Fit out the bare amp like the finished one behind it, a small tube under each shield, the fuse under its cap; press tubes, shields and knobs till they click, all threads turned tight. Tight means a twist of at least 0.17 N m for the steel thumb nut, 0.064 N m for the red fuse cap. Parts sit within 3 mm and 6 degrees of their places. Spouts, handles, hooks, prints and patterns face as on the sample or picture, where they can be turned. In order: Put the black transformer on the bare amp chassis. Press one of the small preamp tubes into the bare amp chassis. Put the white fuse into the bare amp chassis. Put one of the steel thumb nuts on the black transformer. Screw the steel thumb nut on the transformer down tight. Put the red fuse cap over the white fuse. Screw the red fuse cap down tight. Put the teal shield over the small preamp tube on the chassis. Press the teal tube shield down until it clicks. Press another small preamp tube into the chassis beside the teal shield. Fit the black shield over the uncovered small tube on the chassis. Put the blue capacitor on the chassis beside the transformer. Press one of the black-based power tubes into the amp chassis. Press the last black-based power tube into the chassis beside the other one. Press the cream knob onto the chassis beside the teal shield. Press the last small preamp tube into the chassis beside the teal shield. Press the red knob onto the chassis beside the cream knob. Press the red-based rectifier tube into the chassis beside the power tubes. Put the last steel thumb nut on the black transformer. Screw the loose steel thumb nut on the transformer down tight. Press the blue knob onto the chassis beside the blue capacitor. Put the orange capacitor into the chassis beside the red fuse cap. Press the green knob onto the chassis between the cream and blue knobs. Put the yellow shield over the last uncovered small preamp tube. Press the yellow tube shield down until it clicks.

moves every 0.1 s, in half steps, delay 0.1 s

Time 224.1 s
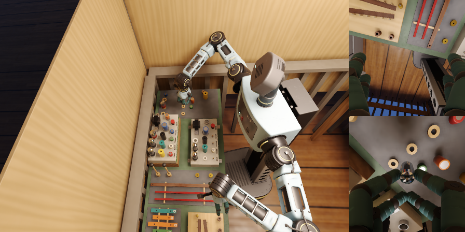C559 R480805458499600500565500576015t519485630i519516630m481506628r481494628e534729508 L517764298500600500479500598112t519566631i519434631m481434631r481566631e580723259

R548468350e423542465
R553478338e403552448
R554482333e388556427
R556482333
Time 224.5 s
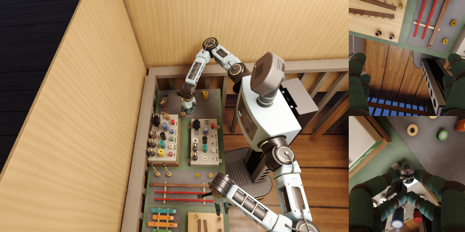C559 R488800432499600501565500576015t519485630i519516630m481506628r481494628e520737501 L516764298500600500480500598112t519566631i519434631m481434631r481566631e580723259

R558482332
R557482330
R557482330
R557482330
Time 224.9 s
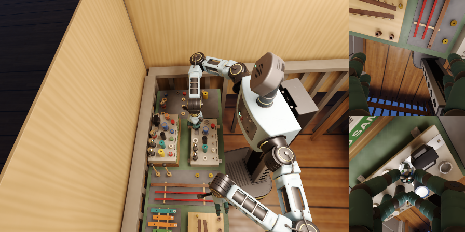C559 R496798408499600501565500576015t519485630i519516630m481506628r481494628e505745486 L516764298500600500480500598112t519566631i519434631m481434631r481566631e580724259

R558482332
R555486337
R553502350
R546522369
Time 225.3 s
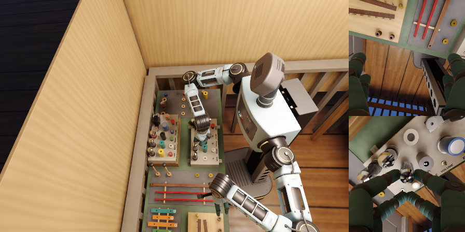C559 R505796377499600501565499576015t519485630i519516630m481506628r481494628e492752451 L516765298500600500480500598112t519566631i519434631m481434631r481566631e581724259

R535554402
R525578436
R513584467
R505572488
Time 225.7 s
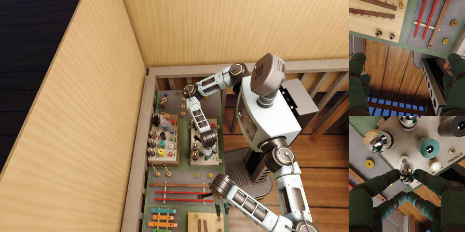C559 R510806364499600501565499576015t519485630i519516630m481506628r481494628e494757437 L517765298500600500480500598112t519566631i519434631m481434631r481566631e580723259

R501548498
hold
hold
R501502504
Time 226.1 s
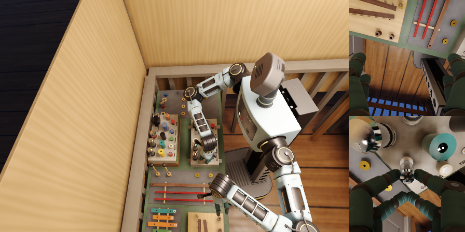C559 R510812363499600501565500576015t519485630i519516630m481506628r481494628e495759437 L516765298500600500480500598112t519566631i519434631m481434631r481566631e581724259

hold
hold
hold
hold
R501500504
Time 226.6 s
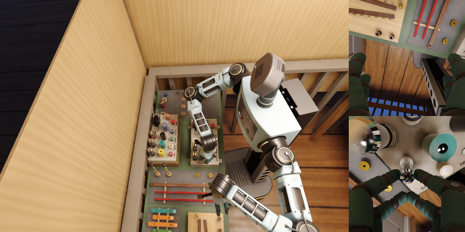C559 R510812363499600500565500576015t519485630i519516630m481506628r481494628e495759438 L516765298500600500480500598112t519566631i519434631m481434631r481566631e581724259

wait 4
R501500502
R501504502
R501508502
R501512502
R501514502
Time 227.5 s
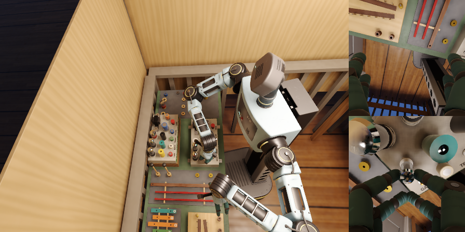C559 R510813363499600500565500576015t519485630i519516630m481506628r481494628e495759438 L516765298500600500480500598112t519566631i519434631m481434631r481566631e581724259

R501514504
R503510503
hold
R502502501
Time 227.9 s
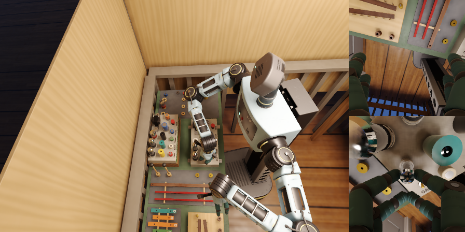C559 R510815363499600500565500576015t519485630i519516630m481506628r481494628e495760438 L516765298500600500480500598112t519566631i519434631m481434631r481566631e581724259

hold
R501500502
hold
hold
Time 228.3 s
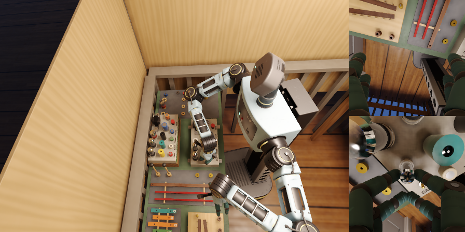C559 R510816363499600500565500576015t519485630i519516630m481506628r481494628e495760438 L516765298500600500479500598112t519566631i519434631m481434631r481566631e581724259

Rt500517492i500472485m500482489r500518489
R501502504t500528484i500459470m500468475r500532475
R503510503t500532480i500454463m500464468r500536468
R502516501t500532480r500536468
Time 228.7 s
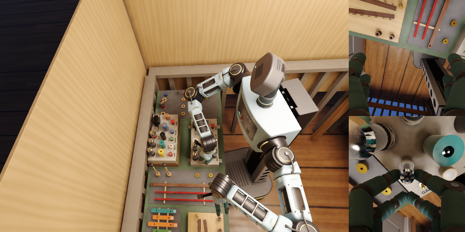C559 R510816363499600500565500576014t519486630i519516630m481505627r481495627e495760438 L516765298500600500480500598112t519566631i519434631m481434631r481566631e581724259

R502522501i500454462
R501526504
R501526504499500498500t500532480i500455464
hold
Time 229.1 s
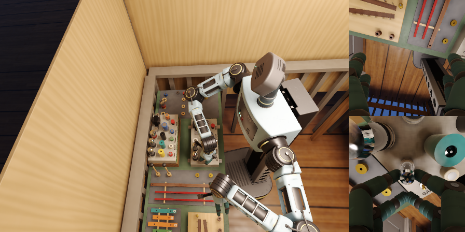C559 R510817363498600500565501576013t519486629i519515629m481505627r481496627e496760438 L517764298500600500480500598112t519566631i519434631m481434631r481566631e580723259

R501524504
hold
hold
R501508504
R502496506t500525487i500463476m500471478r500529478
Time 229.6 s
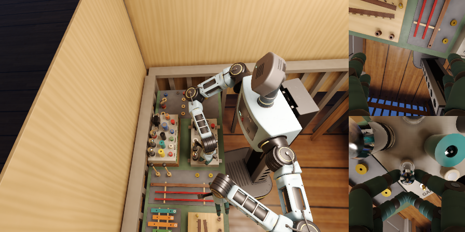C559 R510817363498600501564500576013t519486629i519515629m481505627r481496627e495760437 L517765298500600500480500598112t519566631i519434631m481434631r481566631e580724259

R501494504t500509496i500486494m500489494r500511494
R501494504t500499500i500501500m500501500r500499500
R501494504t500497500i500503500m500503500r500497500
R504492505t500496500i500504500m500504500r500496500
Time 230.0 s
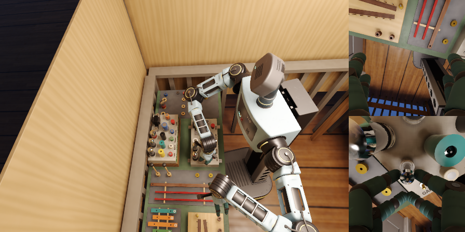C559 R510816363500600500565500576018t519483630i519518630m481507628r481493628e495760438 L516765298500600500479500598112t519566631i519434631m481434631r481566631e580724259

Rm500503500
R503490503i500501500
R501472502i500499500
R501448504t500496500i500502500m500509501r500491501
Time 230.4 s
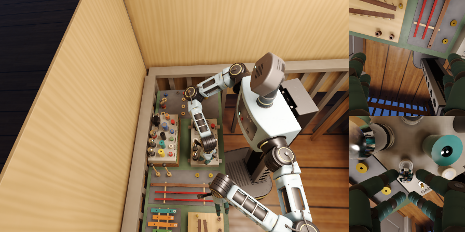C559 R510814363500600500565500576023t519481630i519520630m481510628r481490627e495759438 L516764298500600500480500598112t519566631i519434631m481434631r481566631e581724259

R498416515t500494501i500504501m500512503r500488503
R493398533t500496501i500505501m500512503r500487503
R485410567500498500500t500497501i500504501m500509502r500491502
R479438603500496500500r500494501
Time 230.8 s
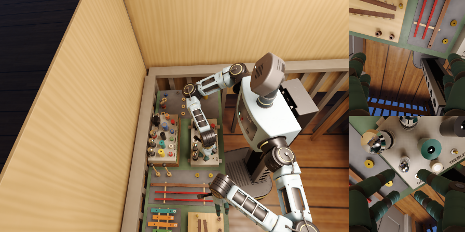C559 R509800368500600499565501576032t519475630i519524631m481522630r481478630e492754442 L517765298500600500479500598112t519566631i519434631m481434631r481566631e581724259

R472476634m500504501
R467504654502496499500i500501500
R465522667502494499500
R464528672m500501500
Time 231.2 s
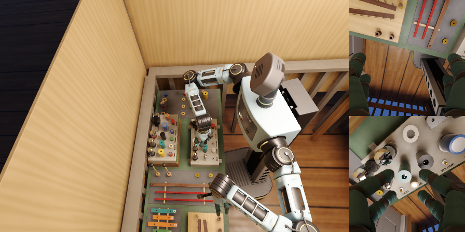C559 R504798387500600499563501578034t519475631i519525631m481525631r481475631e493752459 L516765298500600500480500598112t519566631i519434631m481434631r481566631e581724259

R465530674502494499500
R465530676502494499500
R465530676502494499500
R465530676502494499500
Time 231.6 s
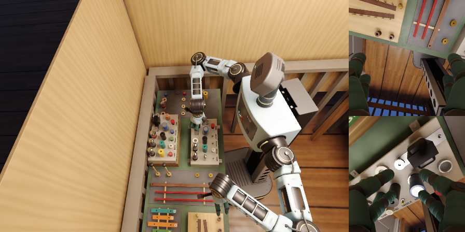C559 R497803418500600499560501580034t519475631i519525631m481526631r481475631e512743494 L516764298500600500480500598112t519566631i519434631m481434631r481566631e581724259

R465528674
R465528674502496501500
R462528672502496501500
R462528672502494501500
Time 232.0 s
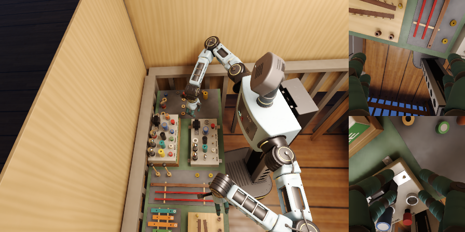C559 R492808443501600499558501581034t519475631i519525631m481526631r481475631e528734506 L517764298500600500479500598112t519566631i519434631m481434631r481566631e581724259

R462528672
R465526674502494501500
R464528672
R466530665502494501500e525488505
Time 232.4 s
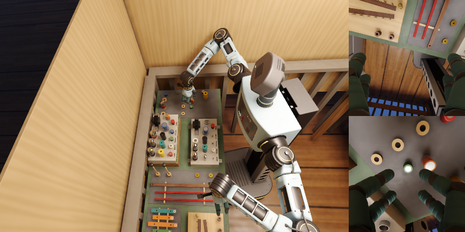C559 R485812471501600499556500583034t519475631i519525631m481526631r481475631e541725510 L516764298500600500479500598112t519566631i519434631m481434631r481566631e580724259

R471544640e507504502
R479560609
R487566567
R495562533
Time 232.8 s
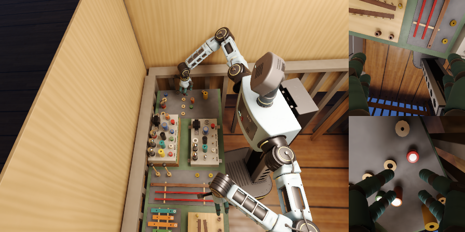C559 R480821495501600499554500584034t519475631i519525631m481526631r481475631e543725510 L516764298500600500480500598112t519566631i519434631m481434631r481566631e580724259

R500542508
R502522499
hold
hold
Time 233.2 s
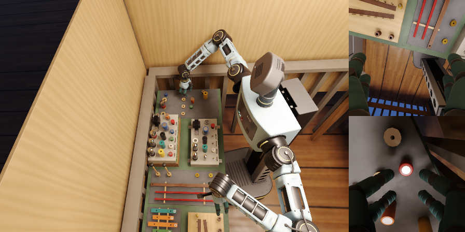C559 R480827497501600500554500584034t519475631i519525631m481526631r481475631e540727510 L516764298500600500480500598112t519566631i519434631m481434631r481566631e580724259

hold
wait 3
R503498495
hold
hold
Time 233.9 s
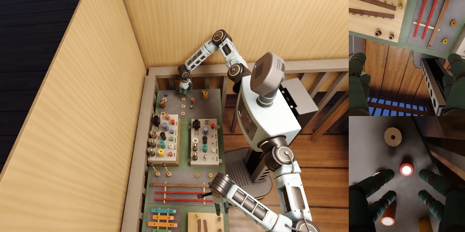C559 R480827496501600500554500584034t519475631i519525631m481526631r481475631e540727510 L516764298500600500480500598112t519566631i519434631m481434631r481566631e580724259

hold
hold
R502510501
R504522501499500502500
R504530501
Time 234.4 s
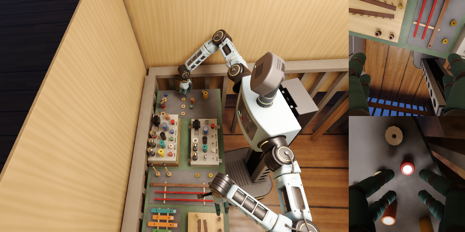C559 R480828496501600500554500584034t519475631i519525631m481526631r481475631e540728510 L516764298500600500480500598112t519566631i519434631m481434631r481566631e580724259

R504532499t500504500i500496500m500495500r500504500
R502524499
R502514499t500504500i500496500m500495500
R502506499t500504500i500496500m500495500r500504500
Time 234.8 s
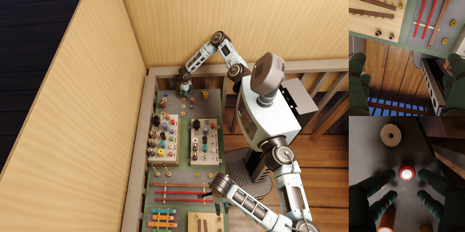C559 R480833496500600499554501584028t519478631i519522631m481522631r481478631e538729509 L516764298500600500480500598112t519566631i519434631m481434631r481566631e580724259

R502502499t500504500i500496500m500495500r500504500
Rt500504500i500496500r500504500
Rt500502499i500496499m500496498r500503499
R502496499t500505498i500490497m500491496r500508497
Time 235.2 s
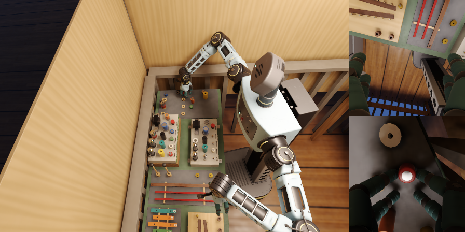C559 R480833496500600499554501584022t519481631i519520631m481517631r481482631e538729509 L516764298500600500480500598112t519566631i519434631m481434631r481566631e580724259

R502492499t500509497i500484494m500486494r500513495
R502474499t500509497
R502448499t500510497i500484494m500491497r500509497
R503414497t500511497
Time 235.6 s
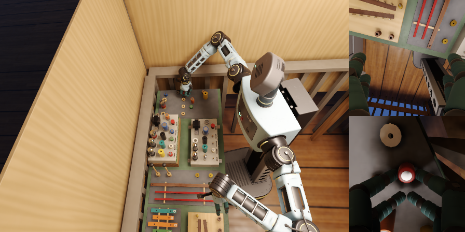C559 R480831496500600499554501584019t519482630i519518630m481506626r481492627e540728510 L516764298500600500479500598112t519566631i519434631m481434631r481566631e580724259

R505388490
R513382467
R523392437
R534422404e528486502
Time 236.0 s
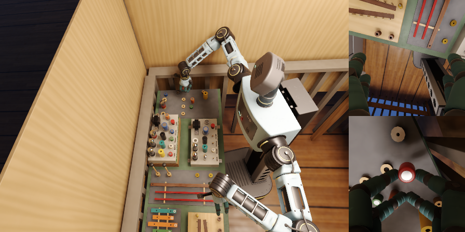C559 R481814493499600500554501584019t519482631i519518630m481505627r481493627e547721511 L516764298500600500480500598112t519566631i519434631m481434631r481566631e580724259

R540452377
R548476356
R553488344499500498500
R557494336
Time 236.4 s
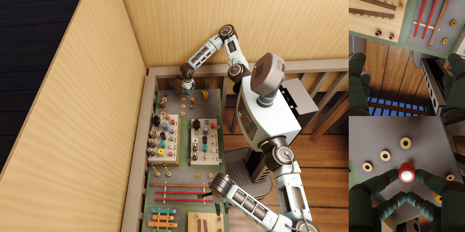C559 R486806476499600500554500584019t519482631i519518630m481505627r481493627e548721511 L516764298500600500479500598112t519566631i519434631m481434631r481566631e580724259

R556496333
R550496332
R545496330e380574457
R542496328e370588435
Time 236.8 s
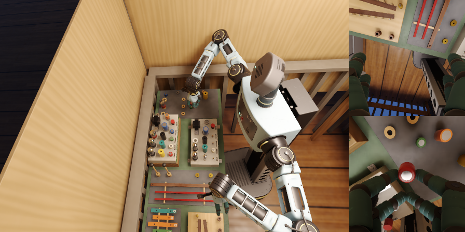C559 R496805446500600501554500584019t519482631i519518630m481505627r481493627e532732507 L516764298500600500480500598112t519566631i519434631m481434631r481566631e580724259

R547494329e362586410
R560496333e370590389
R570494339
R573494340
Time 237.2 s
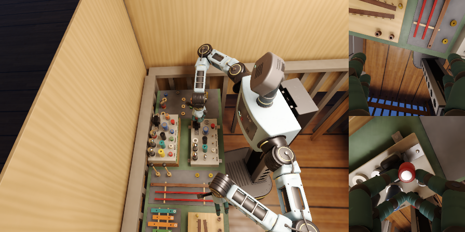C559 R503805418500600501554500584019t519482631i519518630m481505627r481493627e510746491 L516765298500600500480500598112t519566631i519434631m481434631r481566631e580724259

R566494338
R561494335
R559494336
R558496338
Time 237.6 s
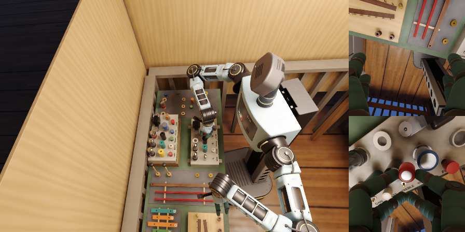C559 R514805392500600501554499584019t519482631i519518630m481505627r481493627e497758461 L516764298500600500480500598112t519566631i519434631m481434631r481566631e580724259

R555504350e480504331
R546528377e494498368
R533554410
R520566448
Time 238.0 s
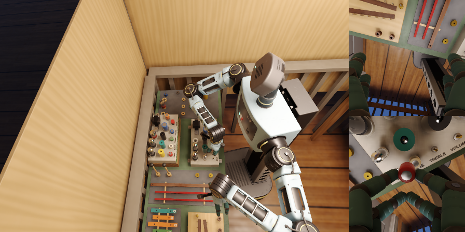C559 R522807368499600501554499584019t519482631i519518630m481505627r481493627e495759437 L517765297500600500479500598112t519566631i519434631m481434631r481566631e580723259

R508564479
R503544495
hold
hold
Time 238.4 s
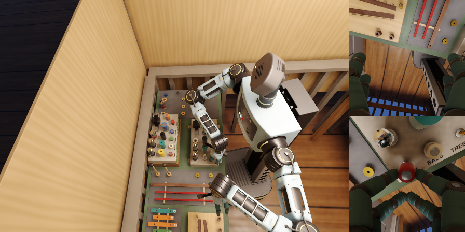C559 R523816363500600501554500584019t519482631i519518630m481505627r481493627e497762434 L516765298500600500480500598112t519566631i519434631m481434631r481566631e580723259

hold
hold
hold
hold
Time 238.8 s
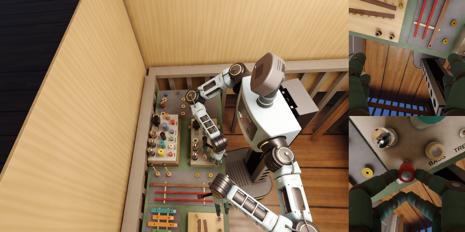C559 R523817363500600500554500584019t519482631i519518630m481505627r481493627e497762435 L517765298500600500479500598112t519566631i519434631m481434631r481566631e581724259

hold
R502500506
hold
hold
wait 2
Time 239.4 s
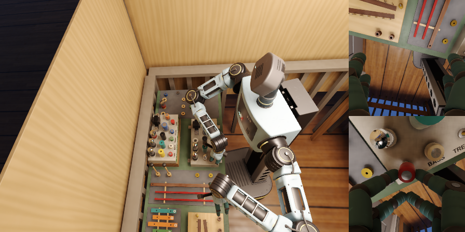C559 R523817363500600500554500584019t519482631i519518630m481505627r481493627e497762435 L516765298500600500480500598112t519566631i519434631m481434631r481566631e580724259

R501500502
R498502501
R498506501
R500510500
R501514502
R502514501
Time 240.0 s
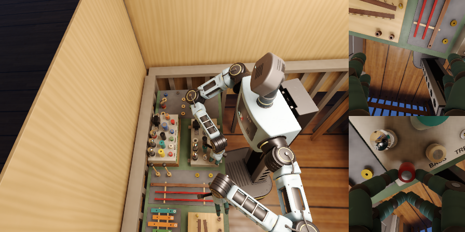C559 R523818363500600500554500584019t519482631i519518630m481505627r481493627e497762435 L516765298500600500479500598112t519566631i519434631m481434631r481566631e580724259

R501514502
R501512502
R501510502
hold
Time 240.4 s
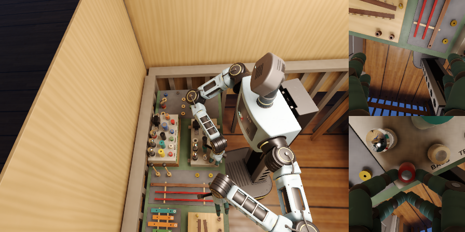C559 R523820363500600500554500584019t519482631i519518630m481505627r481493627e498763435 L517765298500600500479500598112t519566631i519434631m481434631r481566631e580724259

hold
hold
hold
R501500504t500519491i500472487m500484491r500516491
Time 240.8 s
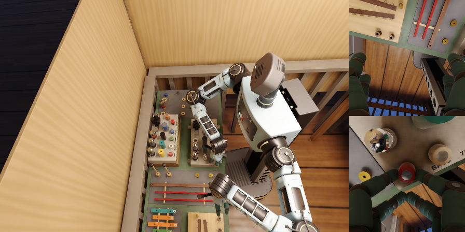C559 R523821363500600500554500584019t519482631i519518630m481505627r481493627e498763435 L517765298500600500479500598112t519566631i519434631m481434631r481566631e580723259

R501502504t500530483i500458472m500471478r500530478
R501510504t500533479i500454464m500467471r500534471
R501516504t500534479i500453463m500466470r500535470
R501522504
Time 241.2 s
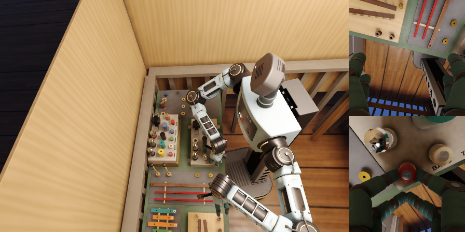C559 R523822363499600500554500584016t519485629i519517630m481503626r481494627e498764435 L517765297500600500479500598112t519566631i519434631m481434631r481566631e580723259

R501524504
R499524504499500498500t500532481
hold
hold
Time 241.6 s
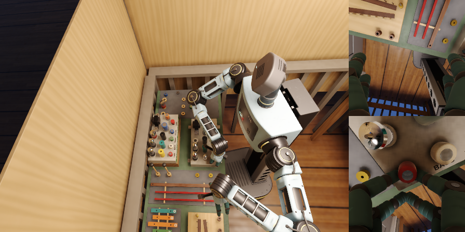C559 R524823362499600500554500584014t519486628i519516630m481503626r481494627e498764435 L517765297500600500479500598112t519566631i519434631m481434631r481566631e580723259

hold
R496500507
R494488508t500524488i500462476m500473480r500528480
R494486508t500509497i500486495m500490495r500511495
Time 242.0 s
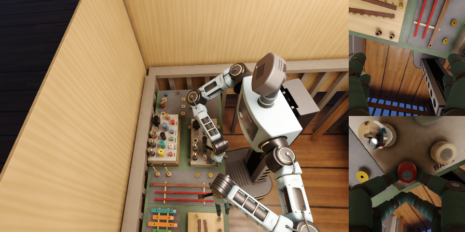C559 R523823362500600500554500584014t518485629i519516630m481503626r481494627e498764435 L517765297500600500480500598112t519566631i519434631m481434631r481566631e580724259

R496486507t500499500i500501500m500501500r500499500
Rt500498500i500503500m500503500r500497500
R498488507t500497499i500504499m500504500r500495500
R499490504t501494500i500506500m500513502r500489502
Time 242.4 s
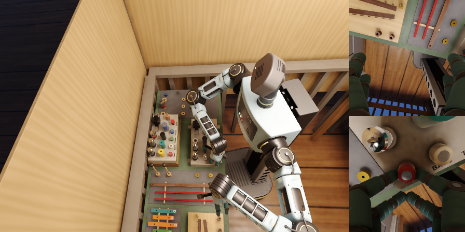C559 R523821363500600500554500584023t518481630i519520630m481507627r481491627e498763436 L516764298500600500480500598112t519566631i519434631m481434631r481566631e580723259

R501490502t501493501i500506501m500515504r500487503
R501472504t501493501i500503501m500514503r500489503
R499450511t500493501i500506500m500513502r500488502
R490426536t500494500i500507500m500512501r500489501
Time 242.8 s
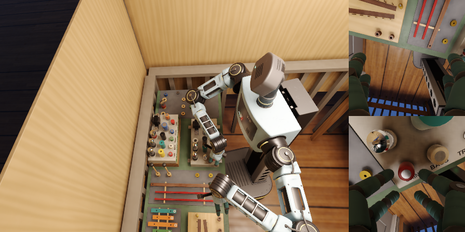C559 R523817364500600500554500584036t519473631i519525631m481522630r481478630e497762436 L516765298500600500480500598112t519566631i519434631m481434631r481566631e580724259

R479418567501500502500r500491501
R464436603t500498500
R454462631503500503500r500497500
R448484652504500505500m500502500
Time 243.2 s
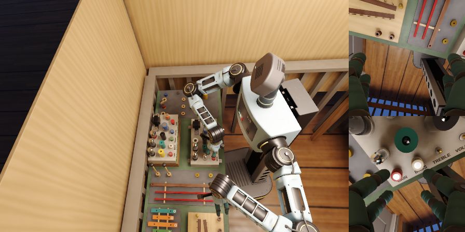C559 R517806377499600500554501584046t519469631i519531631m481530631r481469631e494756450 L516765298500600500479500598112t519566631i519434631m481434631r481566631e580724259

R443494664
R443498670506500505500
R439500673506500505500
R435500672506500505500
